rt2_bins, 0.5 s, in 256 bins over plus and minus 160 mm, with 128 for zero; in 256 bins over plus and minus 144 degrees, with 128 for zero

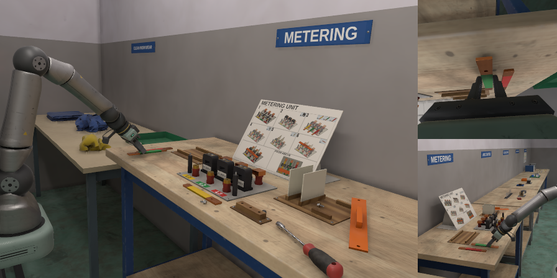R 544 124 28, 64 1 -77, 0 100 1, 24. Base. Camera -48 -1177 385, 58 79 -21, 81 -59 4

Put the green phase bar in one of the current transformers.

0 124 71 189 128 128 128 255 128 128 128
